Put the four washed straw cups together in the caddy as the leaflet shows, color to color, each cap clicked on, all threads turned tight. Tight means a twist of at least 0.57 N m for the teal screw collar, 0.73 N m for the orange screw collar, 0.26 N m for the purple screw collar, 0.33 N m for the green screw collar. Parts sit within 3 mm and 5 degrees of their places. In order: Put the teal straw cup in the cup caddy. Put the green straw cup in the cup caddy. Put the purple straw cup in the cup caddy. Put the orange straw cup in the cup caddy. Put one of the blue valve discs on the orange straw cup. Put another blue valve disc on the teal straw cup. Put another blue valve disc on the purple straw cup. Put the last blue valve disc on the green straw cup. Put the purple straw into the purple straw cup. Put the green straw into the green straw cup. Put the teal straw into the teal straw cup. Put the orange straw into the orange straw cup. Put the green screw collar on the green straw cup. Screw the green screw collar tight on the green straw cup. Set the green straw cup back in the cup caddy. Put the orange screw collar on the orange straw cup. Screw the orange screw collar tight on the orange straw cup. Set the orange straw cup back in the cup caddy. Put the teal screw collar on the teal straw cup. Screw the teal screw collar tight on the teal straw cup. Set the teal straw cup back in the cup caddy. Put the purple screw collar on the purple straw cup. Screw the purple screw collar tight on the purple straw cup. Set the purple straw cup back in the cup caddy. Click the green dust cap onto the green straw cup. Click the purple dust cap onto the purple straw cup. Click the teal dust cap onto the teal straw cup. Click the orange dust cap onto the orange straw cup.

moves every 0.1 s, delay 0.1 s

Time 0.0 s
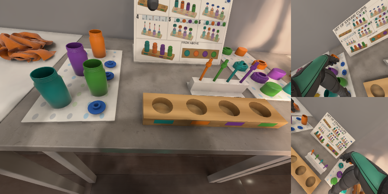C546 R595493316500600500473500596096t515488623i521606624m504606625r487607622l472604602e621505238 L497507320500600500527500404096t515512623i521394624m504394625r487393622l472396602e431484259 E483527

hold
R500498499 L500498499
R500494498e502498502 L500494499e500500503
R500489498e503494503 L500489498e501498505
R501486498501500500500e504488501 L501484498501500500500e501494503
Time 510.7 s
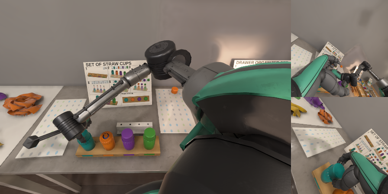C543 R431619321500600501450499586052t515513624i524581626m506580625r490542558l479541553e512544342 L391560286599506513514498401082t515502624i521405625m504405625r488404622l473407608e393570186 E456542

Rt500498500i500502500m500502500r500500503l500498503
Rr500500502l500499502
Rr500500502l500500502
hold
Rr500500502l501500502
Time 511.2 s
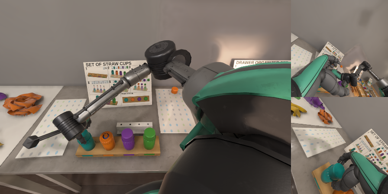C543 R431619321500600501450499586061t515509624i524585626m506584625r490541564l479539558e512544342 L391560286599506513514498401082t515502624i521405625m504405625r488404622l473407608e393570186 E456542

hold
R500498500r500499501l500500501
R500492500r500499501
R501485501t500497500i500503500m500503500e503490502
R506479505500501500500m500504500e509487504
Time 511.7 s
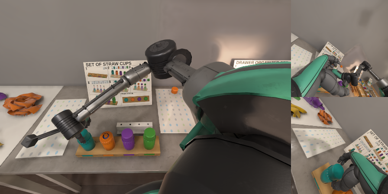C543 R431616322500600501450499586062t515508624i524585626m506585625r490540566l479539559e513542343 L391560286599506513514498401082t515502624i521405625m504405625r488404622l473407608e393570186 E456542

R513477512500502500500t500497500e517486506
R525485522500504500500e529489508
R536494531500506500500
R541499536500507500500
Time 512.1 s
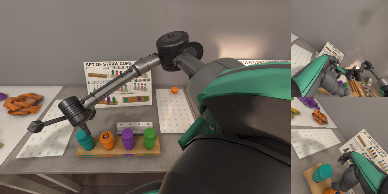C543 R439609329499600501454499589067t515506624i524588626m506588625r490540566l479539559e520538345 L391560286599506513514498401082t515502624i521405625m504405625r488404622l473407608e393570187 E456542

R542501536500508499500
R541502536500508499500e545497500
R540502535500507500500e547496497
R540503535500507500500e546498494
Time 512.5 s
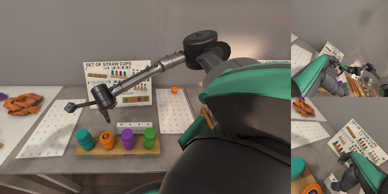C543 R459610346499600501465499594067t515506624i524588626m506588625r490540566l479539559e546537346 L391560286599506513514498401082t515502624i521405625m504405625r488404622l473407608e393570186 E456542

R541504535500507499500
R541504536500508499500
R541505536500508500500
R541505536500507500500
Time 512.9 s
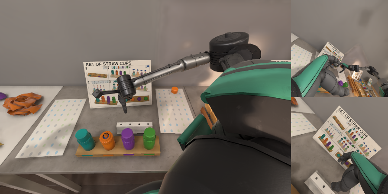C543 R474611360500600500475500597067t515506624i524588626m506588625r490540566l479539559e560537343 L391559286599506513514498401082t515502624i521405625m504405625r488404622l473407608e393570186 E456542

R541505536500507500500
R540505535500508500500
R540505535501508500500
R541506536501507500500
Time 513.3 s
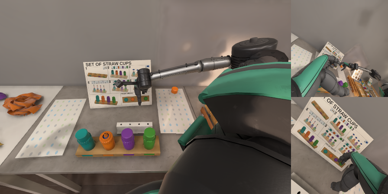C543 R494614377500600500487500599067t515506624i524588626m506588625r490540566l479539559e577538334 L391559286599506513514498401082t515502624i521405625m504405625r488404622l473407608e393570186 E456542

R541507536500507500500
R541507535500507500500
R540507535500507499500
R540507535500508499500
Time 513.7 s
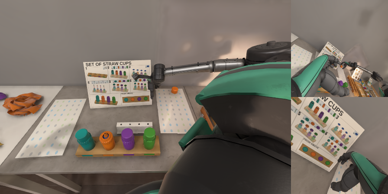C543 R512617393500600500498500600067t515506624i524588626m506588625r490540566l479539559e584539329 L391559286599506513514498401082t515502624i521405625m504405625r488404622l473407608e393570186 E456542

R540508535501508500500
R540509535501507500500
R540508535500507500500
R540509535500507500500
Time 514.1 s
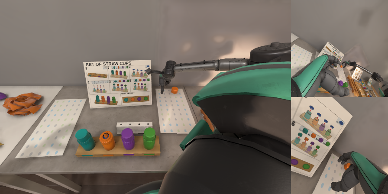C543 R530621408500600500509501600067t515506624i524588626m506588625r490540566l479539559e584539329 L391559286599506513514498401082t515502624i521405625m504405625r488404622l473407608e393570186 E456542

R540511535501507500500
R539513534501507500500
R538514533500507500500e485501513
R533515529500506499500e480501514
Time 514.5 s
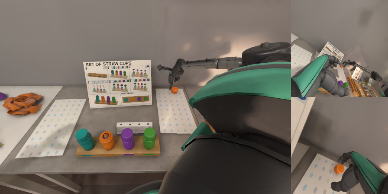C543 R547627423499600499519501598067t515506624i524588626m506588625r490540566l479539559e580540332 L391559286599506513514498401082t515502624i521405625m504405625r488404622l473407608e393570186 E456542

R527514525501505499500e479503514
R519516516501504500500
R511513509
R504507504
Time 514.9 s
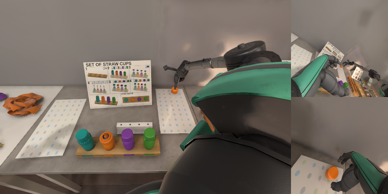C543 R556634431499600500525500597067t515506624i524588626m506588625r490540566l479539559e572542337 L391560286599506513514498401082t515502624i521405625m504405625r488404622l473407608e393570186 E456542

R501502501
hold
hold
hold
hold
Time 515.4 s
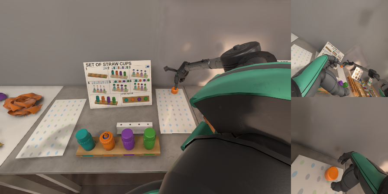C543 R557634431499600500525500597067t515506624i524588626m506588625r490540566l479539559e572542337 L391560286599506513514498401082t515502624i521405625m504405625r488404622l473407608e393570186 E456542

hold
R500506500t500502500i500499500m500499500
R500513500t501510500i499495500m500495500r500500498l500501499
R500519500t500503500i500499500m500499500r499500500l500501500
R500521500t500511499i499495500m500494499r500500498l501500499
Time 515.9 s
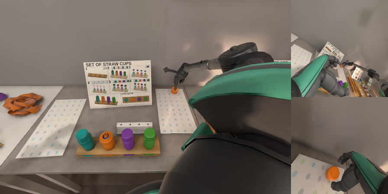C543 R556637432499600500525500597063t515508625i524586626m506587625r490540566l478539559e570544338 L391560286599506513514498401082t515502624i521405625m504405625r488404622l473407608e393570187 E456542

R500518500t500497500i500501500m500500499r500500501l501500501
R500513500t500496500m500501500
R500506500m500502501l500500501
hold
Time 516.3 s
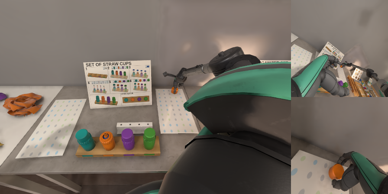C543 R556645431499600500525500597059t515511624i523585626m506585625r490540566l479539559e565548340 L391560286599506513514498401082t515502624i521405625m504405625r488404622l473407608e393570186 E456542

hold
hold
R501500500
hold
hold
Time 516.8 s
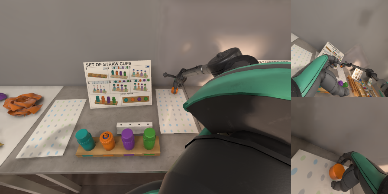C543 R557645432499600500525500597062t515508624i524585626m506585626r490540566l479539559e565548340 L391560286599506513514498401082t515502624i521405625m504405625r488404622l473407608e393570186 E456542

hold
Rt500505500i500496500m500495500
hold
Rt500505500i500496500m500495500
Rt500504500i500495500m500494500
Rt500504500i500495500m500494500
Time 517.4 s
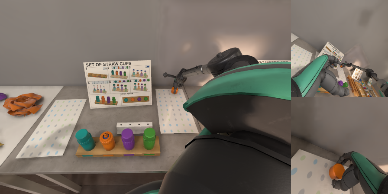C543 R557645432499600500525500597053t515513624i523582626m506581626r490540566l479539559e565548340 L391560286599506513514498401082t515502624i521405625m504405625r488404622l473407608e393570186 E456542

Rt500504500i500495500m500494500
Rt500504500i500495500m500497500
Rt500499500i500495500m500500499
Rt500505499i500497499m500496498
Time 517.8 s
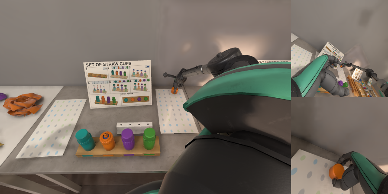C543 R557645432499600500525500597046t515515625i524576626m506575626r490540566l479539559e565548340 L391560286599506513514498401082t515502624i521405625m504405625r488404622l473407608e393570186 E456542

Rt501520496i499492498m500489497r500500498l500500498
Rt503534492i499486497m500484496r500500497
Rt503537489i498483496m499483494l501500497
Ri498482496m499482494r500500497
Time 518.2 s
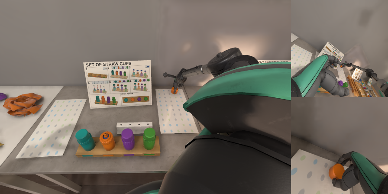C543 R557645432499600500525500597042t516517624i524575625m506574625r490540564l479539558e565548340 L391560286599506513514498401082t515502624i521405625m504405625r488404622l473407608e393570186 E456542

Ri498481496m499481494r500500497l501501497
hold
Rr500500497l500500498
Rl500500498
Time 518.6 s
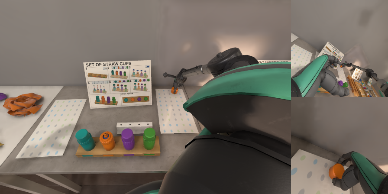C543 R557645432499600500525500597042t516517624i524575625m505573625r490540560l479540554e565548340 L391560286599506513514498401082t515502624i521405625m504405625r488404622l473407608e393570186 E456542

R500496499r500501497l500500498
R499488499
R494482494500498500500r500501498l500501498
R485480483500492500500
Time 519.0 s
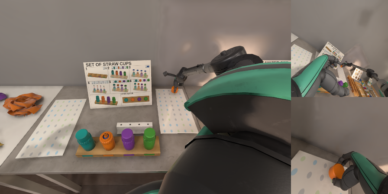C543 R556641430500600500524500597042t516517624i524575625m505573625r490541558l479540552e569545338 L391560286599506513514498401082t515502624i521405625m504405625r488404622l473407608e393570186 E456542

R476479473500487500500
R468478465499484500500r499501499l500501499
R464479461499482500500
R464481461499481500500
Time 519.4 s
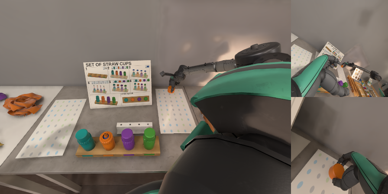C543 R543632417500600500501500600042t516517624i524575625m505573625r490542556l478542551e582540330 L390560286599506513513498401082t515502624i521405625m504405625r488404622l473407608e393570187 E456542

R464483461499481500500
R463484460499480500500
R463485459499480500500
R463485459499481501500
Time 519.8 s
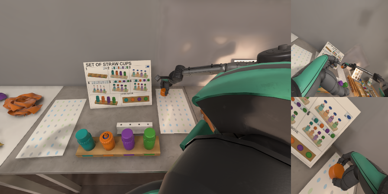C543 R529625402501600500476500597042t516517624i524575625m505573625r490542556l478542551e588539325 L391560286599506513513498401082t515502624i521405625m504405625r488404622l473407608e393570186 E456542

R463485460499481501500
R463486460499480500500
R463487459499480500500
R463487459499481500500
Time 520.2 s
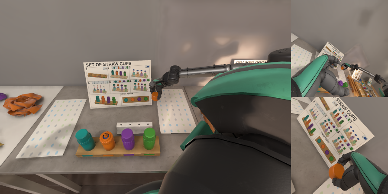C543 R511618382500600501446500584042t516517624i524575625m505573625r490542556l478542551e592537321 L391560286599506513513498401082t515502624i521405625m504405625r488404622l473407608e393570186 E456542

R463487460499481500500
R463487460499481500500t501535489r500501499
R463487460499481500500
R464488460499481500500
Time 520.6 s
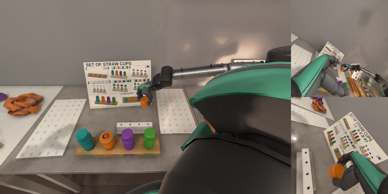C543 R495612364501600500424501565042t515517624i524574625m505574625r490542556l478542551e590537324 L391560286599506513513498401082t515502624i521405625m504405625r488404622l473407608e393570186 E456542

R463489460499481501500
R463489460499481501500
R463490461499481500500
R463490461500481500500
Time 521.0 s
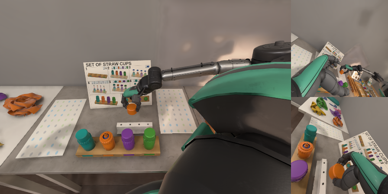C543 R479608347501600500409501541042t514517624i524574625m505574625r490543555l478542550e583538330 L391560286599506513514498401082t515502624i521405625m504405625r488404622l473407608e393570186 E456542

R463492460500481500500e472500521
R464493460499481500500e466496522
R466496463499482500500
R469501466499484500500
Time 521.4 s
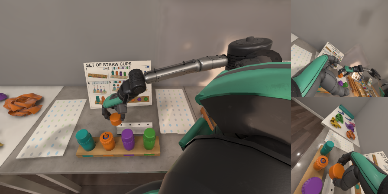C543 R463605330502600500401502513042t514517624i524574625m505574625r490543555l478542550e568538339 L391560286599506513513498401082t515502624i521405625m504405625r488404622l473407608e393570187 E456542

R476503473499487501500
R485507483500492501500
R493508492500496501500t504536489m500481493
R498504497
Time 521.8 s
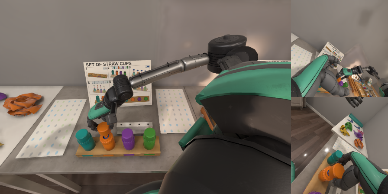C543 R455607322501600500400501499042t514517624i524574625m505574625r490543555l478542550e559539343 L391560286599506513514498401082t515502624i521405625m504405625r488404622l473407608e393570186 E456542

hold
hold
R500500500
hold
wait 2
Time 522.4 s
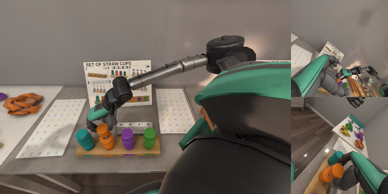C543 R455608322501600500400501499042t515517624i524574625m506574625r490543555l478542550e559539343 L391560286599506513514498401082t515502624i521405625m504405625r488404622l473407608e393570186 E456542

R498503501499500498500
R496506502497500495500
R496510503495500493500
R496513503494500493500
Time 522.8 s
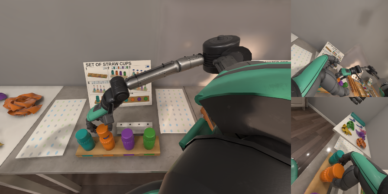C543 R454610322507600496400507499042t515517624i524574625m506574625r490543555l478542550e555539344 L391560286599506513514498401082t515502624i521405625m504405625r488404622l473407608e393570186 E456542

R496514503493500493500
R497512503494500493500
R499509502496500496500
R500506500
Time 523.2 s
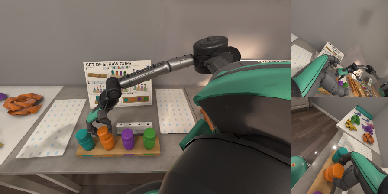C543 R453615323516598487401516498042t515517624i524574625m506574625r490543555l478542550e550540345 L391560286599506513514498401082t515502624i521405625m504405625r488404622l473407608e393570186 E456542

R501504498
R502502497
R503500498501500500500
R503500498502500501500
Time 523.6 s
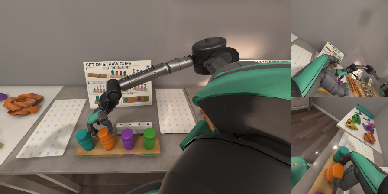C543 R454617322516598487401516498042t515517624i524574625m506574625r490543555l478542550e549541345 L391560286599506513514498401082t515502624i521405625m504405625r488404622l473407608e393570186 E456542

R503501498503500504500
R503501497505500506500
R503502498507500507500
R502502498507500507500
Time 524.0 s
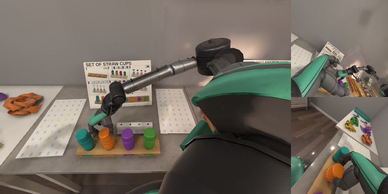C543 R455617322510599493400510499042t515517624i524574625m506574625r490543555l478542550e552542345 L391560286599506513514498401082t515502624i521405625m504405625r488404622l473407608e393570186 E456542

R501502498505500506500
R500502499504500504500
hold
hold
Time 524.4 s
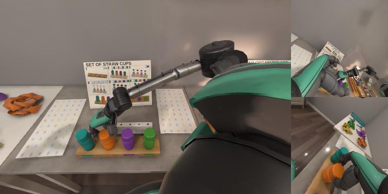C543 R455618322502600501400502499042t515517624i524574625m506573625r490543555l478542550e555543344 L391560286599506513514498401082t515502624i521405625m504405625r488404622l473407608e393570186 E456542

R500501500500500500500
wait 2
R500503500
R500505500e497498501
R501507500
R501509501
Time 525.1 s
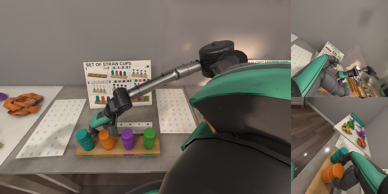C543 R454619322501600501400501499042t515517624i524574625m506573625r490543555l478542550e555543344 L390560286599506513514498401082t515502624i521405625m504405625r488404622l473407608e392570187 E456542

R501512501
R500513501
R501515501
R501515500
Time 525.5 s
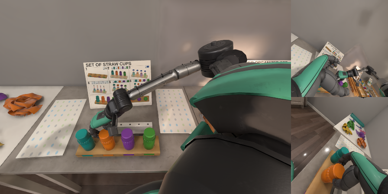C543 R454620322501600501400501499042t514516624i524573625m506572624r490543555l478542550e554543345 L390560286599506513514498401082t515502624i521405625m504405625r488404622l473407608e392570187 E456542

R501514500
Ri498484496m500484496
R502512500
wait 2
R502506500
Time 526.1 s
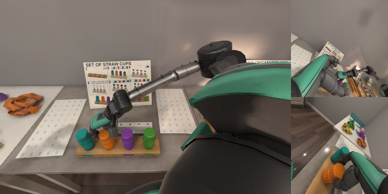C543 R454621322501600501400501499041t514515624i524572625m505571624r490543555l478542550e554544344 L390560286599506513514498401082t515502624i521405625m504405625r488404622l473407608e392570187 E456542

R502501500t503529493i499488497m500488497
R501500500t501510499i500496499m500495499
R501499500t500499500i499500500m500500499
R501497500t500498500i500501500m500501500
